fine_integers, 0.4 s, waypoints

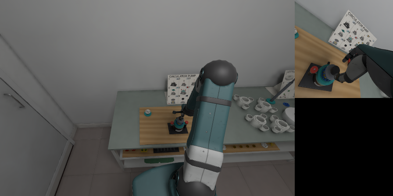R 507 -198 970, -1 0 -100, 90 -43 0, 29, tips 15 16 124, 15 77 125, 6 44 74. Camera 19 158 1739, 67 -12 -73, -18 -98 0
50689,-19802,97034,-26539,-16761,67,2933,1524,1608,12439,1519,7724,12530,612,4359,7440

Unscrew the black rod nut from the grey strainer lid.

50626,-19795,93458,-26537,-16793,19,2986,1528,1597,12439,1496,7766,12526,631,4360,7500
